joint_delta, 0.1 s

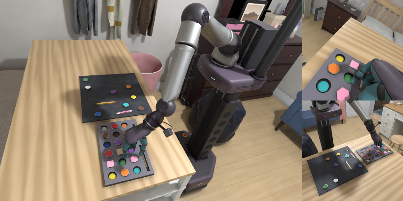R joints -15 65 22 83 67 -26 -51, 626 306 941, 5 18 -98, 100 -3 5, 28, tips 15 17 124, 15 76 125, 7 44 68, -10 40 60, -22 40 55. Torso joints 852. Base. Camera 787 699 1591, -34 -69 -64, -93 33 14

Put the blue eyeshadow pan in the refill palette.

R531474479513529530453502t500498500i500501500m499500505r500500504l500500503 B500500500
